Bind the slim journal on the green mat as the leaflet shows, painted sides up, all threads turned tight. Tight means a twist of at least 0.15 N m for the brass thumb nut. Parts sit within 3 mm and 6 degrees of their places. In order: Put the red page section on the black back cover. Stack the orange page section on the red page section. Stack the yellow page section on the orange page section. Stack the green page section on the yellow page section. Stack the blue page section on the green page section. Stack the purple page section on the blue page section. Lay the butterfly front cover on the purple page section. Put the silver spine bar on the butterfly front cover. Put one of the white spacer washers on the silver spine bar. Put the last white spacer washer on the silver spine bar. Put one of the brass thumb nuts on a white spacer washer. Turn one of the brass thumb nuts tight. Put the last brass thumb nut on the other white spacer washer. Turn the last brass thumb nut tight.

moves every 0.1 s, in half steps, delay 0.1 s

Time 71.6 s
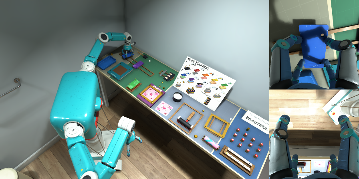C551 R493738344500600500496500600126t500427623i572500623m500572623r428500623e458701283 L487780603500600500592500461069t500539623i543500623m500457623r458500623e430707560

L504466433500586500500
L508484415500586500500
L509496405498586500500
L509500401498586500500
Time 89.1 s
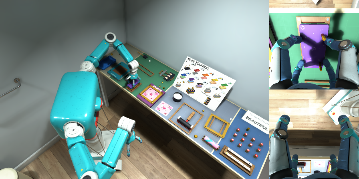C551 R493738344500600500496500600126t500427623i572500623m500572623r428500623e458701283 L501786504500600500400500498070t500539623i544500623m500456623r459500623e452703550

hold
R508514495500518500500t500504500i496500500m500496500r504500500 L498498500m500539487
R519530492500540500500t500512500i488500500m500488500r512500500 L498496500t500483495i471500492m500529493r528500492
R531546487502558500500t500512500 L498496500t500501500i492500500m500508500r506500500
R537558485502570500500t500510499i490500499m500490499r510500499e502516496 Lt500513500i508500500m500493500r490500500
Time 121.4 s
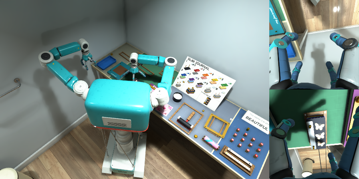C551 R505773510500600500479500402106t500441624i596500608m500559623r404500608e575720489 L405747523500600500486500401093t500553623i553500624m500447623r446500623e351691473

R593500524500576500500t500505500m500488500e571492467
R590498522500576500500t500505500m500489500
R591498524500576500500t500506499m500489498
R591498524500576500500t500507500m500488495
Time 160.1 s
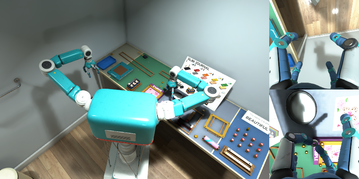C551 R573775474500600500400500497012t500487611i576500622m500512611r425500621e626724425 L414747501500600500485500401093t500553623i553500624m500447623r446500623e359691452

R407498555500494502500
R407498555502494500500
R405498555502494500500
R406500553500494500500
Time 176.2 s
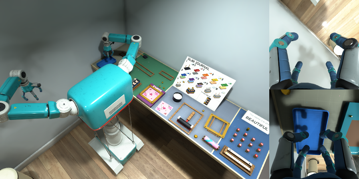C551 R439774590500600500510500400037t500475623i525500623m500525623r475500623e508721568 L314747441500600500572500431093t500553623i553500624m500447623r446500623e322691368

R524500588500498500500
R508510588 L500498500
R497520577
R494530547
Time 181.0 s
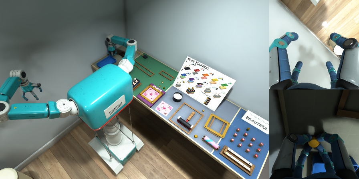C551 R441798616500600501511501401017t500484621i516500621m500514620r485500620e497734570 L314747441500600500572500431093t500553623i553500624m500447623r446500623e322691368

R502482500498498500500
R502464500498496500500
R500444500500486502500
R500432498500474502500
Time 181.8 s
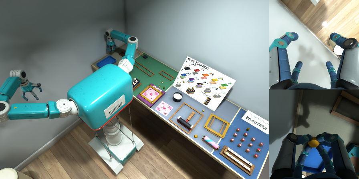C551 R442777613500600500540500408017t500484621i516500621m500514620r485500620e501725570 L314747441500600500572500431093t500553623i553500624m500447623r446500623e322691368

R504474435500464500500
R505488421500464500500
R499494420500466500500
R489496425498466500500
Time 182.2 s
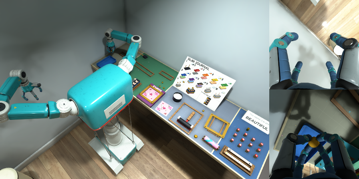C551 R442774598500600500563500422017t500484621i516500621m500514620r485500620e509722568 L314747441500600500572500431093t500553623i553500624m500447623r446500623e322691368

R474498432498464500500e498496502
R462498437500464500500e482500506
R454496436500466500500
R456498434500466500500
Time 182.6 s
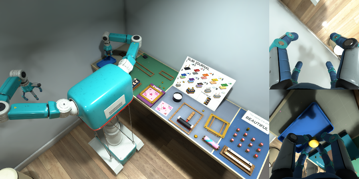C551 R435774584500600500581500442017t500484621i516500621m500514620r485500620e506722569 L314747441500600500572500431093t500553623i553500624m500447623r446500623e322691368

R465496431500464500500
R473496428500464500500
R477498422500466500500
R479498422500468500500
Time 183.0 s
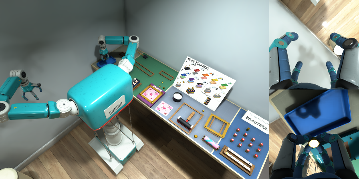C551 R428774568500600500594500465017t500484621i516500621m500514620r485500620e500724570 L314747441500600500572500431093t500553623i553500624m500447623r446500623e322691368

R484496433498472500500m501474482r526499483
R487496451498480500500
R493498472500490500500m501474482r526499483
Ri473499482m501474482r526499483
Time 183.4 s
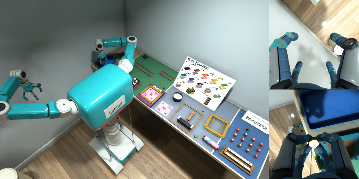C551 R425774557500600500598500480017t500484621i516500621m500514620r485500620e496726571 L314747441500600500572500431093t500553623i553500624m500447623r446500623e322691368

Ri473499482m501474482r526499483
Ri473499482m501474482r526499483
Rm501474482r526499482 B500500499
Rm502474482r526499482 B499500495
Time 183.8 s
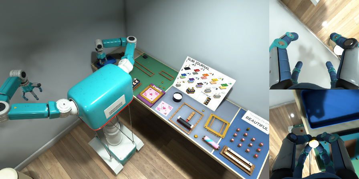C551 R425774557500600500598500480017t500484621i516500621m500514620r485500620e496726571 L314747441500600500572500431093t500553623i553500624m500447623r446500623e322691368

Ri473499482m502474482r526499483 B497500488
Ri473499482m502474482r526499483 B495500480
Ri473499482m502474482r526499483 B493499472
Ri473499482m502474482r526499483 B491498464
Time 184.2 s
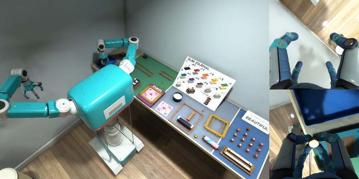C551 R433774556500600500597500475017t500484621i516500621m500514620r485500621e504726566 L316747446500600500568500427093t500553623i553500624m500447623r446500623e320691373

R502498500i473499482m502474482r526499483 B489498455
Ri473499482m502474482r526499483 L502498502 B487497446
R502496500i473499482m502474482r526499483 B486495439
R502496500i473499482m502474482r526499483 B485494430
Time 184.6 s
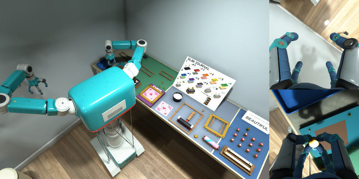C551 R451774552500600500593500463017t500484621i516500621m500514620r485500621e523726553 L321747458500600500559500419093t500553623i553500624m500447623r446500623e316691385

R502498500i473499482m502474482r526499483 B483493419
Ri473499482m502474482r526499483 B482492410
Ri473499482m502474482r526499483 L500498500 B481490402
R502498500i473499482m502474482r526499483 L500498502 B481489395
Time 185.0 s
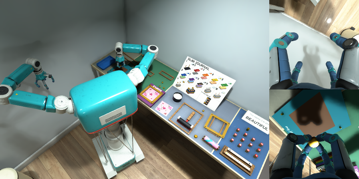C551 R476774542500600500585500447017t500484621i516500621m500514620r485500621e548726530 L331747473500600500543500410093t500553623i553500624m500447623r446500623e313691403

Ri473499482m502474482r526499483 L500498502500502500500 B481488390
Ri473499482m502474482r526499483 B482485389
Ri473499482m502474482r526499483 L500498500 B483484389
Ri473499482m502474482r526499483 B483482389
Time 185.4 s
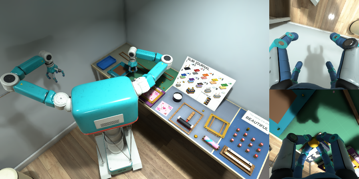C551 R505774524500600500569500428017t500484621i516500621m500514620r485500621e572726495 L348747492500600500519500402093t500553623i553500624m500447623r446500623e313691428

Ri473499482m502474482r526499483 B484480391
Ri473499482m502474482r526499483 L500498500 B484478394
Ri473499482m502474482r526499483 B484476397
Ri473499482m502474482r526499483 B485474400
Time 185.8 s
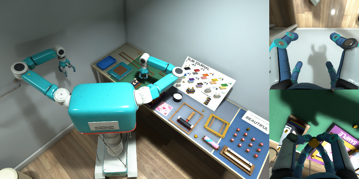C551 R528774503500600500551500414017t500484621i516500621m500514620r485500621e586726459 L368747508500600500496500400093t500553623i553500624m500447623r446500623e319691453

Ri473499482m502474482r526499483 B486472408
R500498502i473499482m502474482r526499483 B487470412
Ri473499482m502474482r526499483 B488469418
Ri473499482m502474482r526499483 L500498498 B489467427
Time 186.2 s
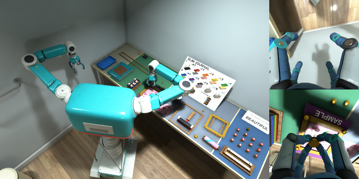C551 R542774483500600500535500406017t500484621i516500621m500514620r485500621e591726430 L385747516500600500479500402093t500553623i553500624m500447623r446500623e327691471

Ri473499482m502474482r526499483 B490465435
Ri473499482m502474482r526499483 B492464444
Ri473499482m502474482r526499483 L500498500500498500500 B494463457
R500498502i473499482m502474482r526499483 L498498500 B496461472
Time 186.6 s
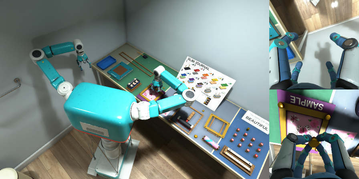C551 R550774469500600500523500403017t500484621i516500621m500514620r485500621e592726410 L399747522500600500467500406093t500553623i553500624m500447623r446500623e336691485

R498498502i473499482m502474482r526499483
Ri473499482m502474482r526499483
R498496498i473499482m502474482r526499483
R498496498i473499482m502474482r526499483 L498496496
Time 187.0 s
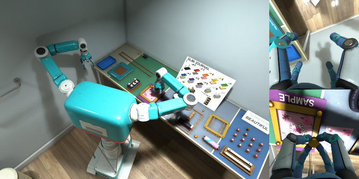C551 R552774467500600500520500402017t500484621i516500621m500514620r485500621e592726407 L401747524500600500465500406093t500553623i553500624m500447623r446500623e338691488

Ri473499482m503474482r526499483
Ri473499482m503474482r526499483
Ri473498482m503474482r526498483
Ri473498482m503474482r526498483
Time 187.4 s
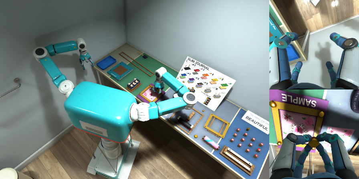C551 R551774468500600500521500402017t500484621i516500621m500514620r485500621e592726409 L400747523500600500466500406093t500553623i553500624m500447623r446500623e337691487

Ri473498482m503474482r526498483
Ri473498482m503474482r526498483
R494498503i473498482m503474482r526498483 B500500500
R476498518i473498482m503474482r526498483
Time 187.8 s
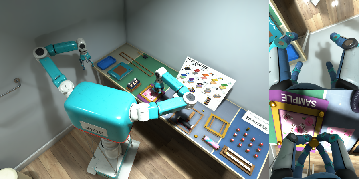C551 R550774469500600500522500402017t500484621i516500621m500514620r485500621e592726411 L400747523500600500466500406093t500553623i553500624m500447623r446500623e337691486

R455500538i473498482m503474482r526498483
R440500546i473498482m503474482r526498483 L504498502
R430498551502502500500i473498482m503474482r526498483 L504494496
R422500564i473498482m503474482r526498483
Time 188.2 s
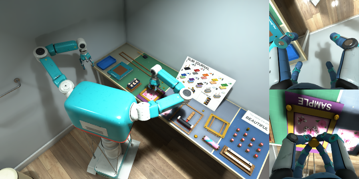C551 R539774479500600500521500402017t500484621i516500621m500514620r485500621e586730424 L401747524500600500466500406093t500553623i553500624m500447623r446500623e337691487

R418500570500500500500i473498482m503474482r526498483 L498498498
R418500568i473498482m503474482r526498483 L498498498
R418500566i473498482m503474482r526498483 L496496496
R420500564i473498482m503474482r526498483
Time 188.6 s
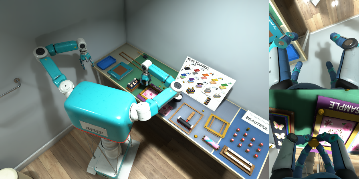C551 R521775494500600500521500402017t500484621i516500621m500514620r485500621e572732443 L401747523500600500466500406093t500553623i553500624m500447623r446500623e337691487

R422500564i473498482m503474482r526498483 L498498498
R422500564i473498482m503474482r526498483
R427500559i473498482m503474482r526498483
R442498546i473498482m503474482r526498483
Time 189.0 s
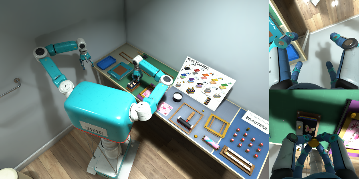C551 R505776507500600500520500402017t500484621i516500621m500514620r485500621e555732456 L400747523500600500466500406093t500553623i553500624m500447623r446500623e337691487

R461498530i473498482m503474482r526498483
R481498514t501519488i473498482m503474482r526498483
Rt501519488i473498482m503474482r526498483
Rt501519488i473498482m503474482r526498483
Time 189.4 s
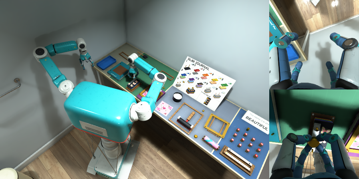C551 R499776512500600500521500402017t500484621i516500621m500514620r485500621e549731459 L400747523500600500466500406093t500553623i553500624m500447623r446500623e337691487

Ri473498482m503474482r526498483
R500498500500496500500i473498482m503474482r526498483
R504500502500488500500i473498482m503474482r526498483
R508504503500478500500i473498482m503474482r526498483
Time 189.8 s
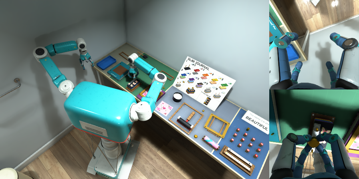C551 R500776512500600500525500403017t500484621i516500621m500514620r485500621e549731459 L400747523500600500466500406093t500553623i553500624m500447623r446500623e337691487

R514506505500470500500i473498482m503474482r526498483
R515508507500468500500i473498482m503474482r526498483
R513508505500472500500i473498482m503474482r526498483
R508508503500478500500i473498482m503474482r526498483
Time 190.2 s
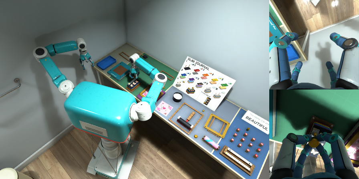C551 R503779514500600500545500411017t500484621i516500621m500514620r485500621e550732459 L400747523500600500466500406093t500553623i553500624m500447623r446500623e337691487

R504508502502486500500i473498482m503474482r526498483
R502508500i473498482m503474482r526498483
R500506498i473498482m503474482r526498483
R500506498i473498482m503474482r526498483
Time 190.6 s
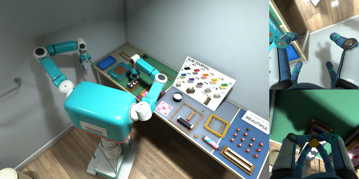C551 R503781514500600501551501414017t500484621i516500621m500514620r485500621e550733458 L400747523500600500466500406093t500553623i553500624m500447623r446500623e337691487

R498506498i473498482m503474482r526498483
R498504498i473498482m503474482r526498483
R500500498t501519488i473498481m503474482r526498483
Rt501519488i473498481m503474482r526498483
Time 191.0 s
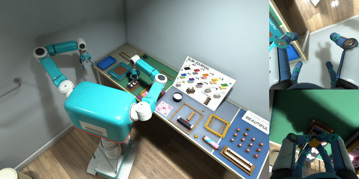C551 R503782514500600500550500414017t500484621i516500621m500514620r485500621e550734458 L400747523500600500466500406093t500553623i553500624m500447623r446500623e337691487

Rt501519488i473498481m503474482r526498483
Rt501519488i473498481m503474482r526498483
Rt501519488i473498481m503474482r525498483
R500500498t501519488i473498481m503474482r525498483
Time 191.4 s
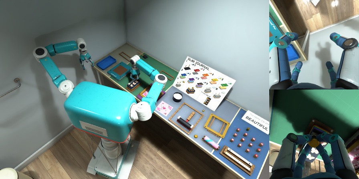C551 R503782514500600501550501414017t500484621i516500621m500514620r485500621e550734458 L400747523500600500466500406093t500553623i553500624m500447623r446500623e337691487

R500502498t501519488i473498481m503474482r525498483
R498502498t501519488i473498481m503474482r525498483
R498502498500514500500t501519488i473498481m503474482r525498483
R500500498500560500500t501519488i473498481m503474482r525498483
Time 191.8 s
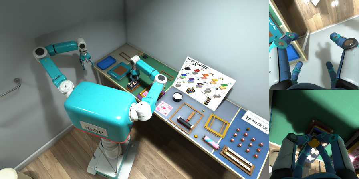C551 R503783514500600501547501412017t500484621i516500621m500514620r485500621e550734458 L400747523500600500466500406093t500553623i553500624m500447623r446500623e337691487

R500498498500600500500i473498482m503474482r525498483e498504500
R500498498500616500500i473498482m503474482r526498483
R500498498500620500500i473498482m503474482r526498483
R500498498500620500500i473498482m503474482r526498483
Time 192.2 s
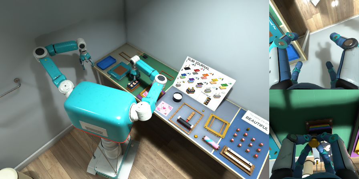C551 R503783514500600500469500405017t500484621i515500621m500514620r485500621e550736458 L400747523500600500466500406093t500553623i553500624m500447623r446500623e337691487

R502498498500620500500i473498482m503474482r526498483
R502498498500618500500i473498482m503474482r526498483e498508500
R500498498500618500500i473498482m503474482r526498483
R500498498500620500500i473498482m503474482r526498483
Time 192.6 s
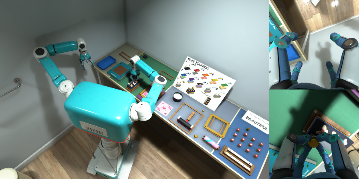C551 R503783514500600500407500463017t500484621i515500621m500514620r485500621e549738458 L400747523500600500466500406093t500553623i553500624m500447623r446500623e337691487

R500498498500622500500i473498482m503474482r526498483
R500498498500620500500i473498482m503474482r526498483
R500498498500620500500i473498482m503474482r526498483
R500500498502618500500i473498482m503474482r526498483
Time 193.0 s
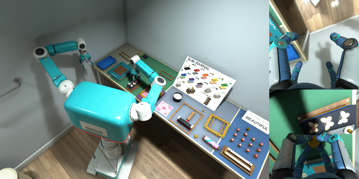C551 R503783514500600500414500550017t500484621i515500621m500514620r485500621e548741458 L400747523500600500466500406093t500553623i553500624m500447623r446500623e337691487

R500498498502618500500t501519489i473498482m503474482r526498483e500502500
R500498496500620500500t501519489i473498482m503474482r526498483e506490499
R500498496500620500500t501519489i473498482m503474482r526498483
R500498496500620500500t501519489i473498482m503474482r526498483
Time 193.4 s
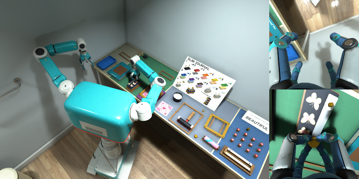C551 R503783514500600500484500599017t500484621i515500621m500514620r485500621e548741458 L400747523500600500466500406093t500553623i553500624m500447623r446500623e337691487

R498498496500620500500i473498482m503474482r526498483e502496500
R498498498502618500500t501519488i473498481m503474481r526498482
R498498498502620500500t501519488i473498482m503474481r526498482
R498498498500620500500t501519488i473498482m503474481r526498482e498502500
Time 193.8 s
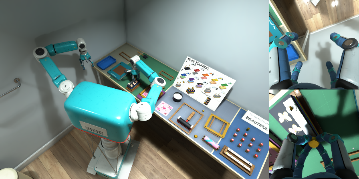C551 R503783514500600500566500575017t500484621i515500621m500514620r485500621e547742458 L400747523500600500466500406093t500553623i553500624m500447623r446500623e337691487

R498498498500620500500t501519488i473498482m503474481r526498482e502494500
R498498498502620500500t501519488i473498482m503474481r526498482
R498500498502618500500t500513493i481499490m502482489r518499490
R498500498502618500500t500503499i495500498m501495498r505500498e496514498 L500498498
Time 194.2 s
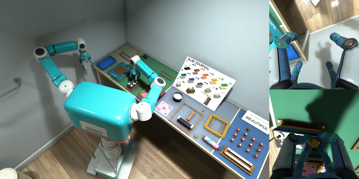C551 R503784514500600500600500495017t500484621i515500621m500515620r485500621e547743458 L400747523500600500466500406093t500553623i553500624m500447623r446500623e337691487

R500500498500606500500t500499500i501500500m500501500r499500500
R500500498500562500500t500498500i502500500m500502500r498500500
Rt500498500r498500500
R498500500500502500500
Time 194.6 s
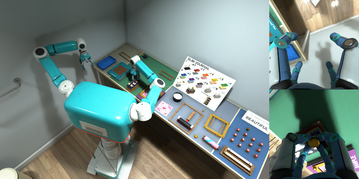C551 R503784514500600500586500449022t500481621i518500621m500517621r482500621e547745458 L400747523500600500466500406093t500553623i553500624m500447623r446500623e337691487

hold
hold
R500496498500452500500t500501500
R500496498500402500500
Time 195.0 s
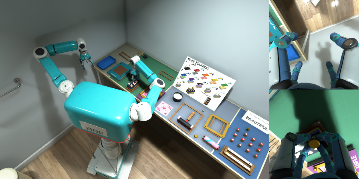C551 R503784514500600500592500461023t500481621i518500621m500518621r482500621e547744458 L400747523500600500466500406093t500553623i553500624m500447623r446500623e337691487

R500494500500382500500
R500494500500380500500
R500496498500382500500t500500499
R500498498500382500500e508482501
